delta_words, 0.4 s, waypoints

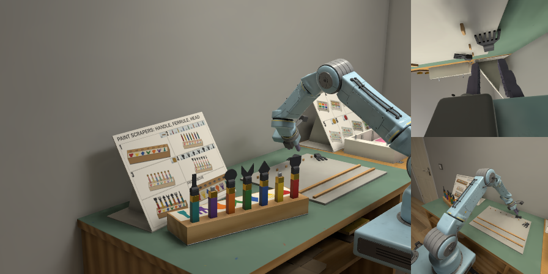R 363 608 2119, 39 73 56, -82 -1 57, 30. Base. Camera 1526, 0 26 97, 100 0 0

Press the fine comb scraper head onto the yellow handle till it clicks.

R right 9 down 24 away 20 ccw 1 B500500500
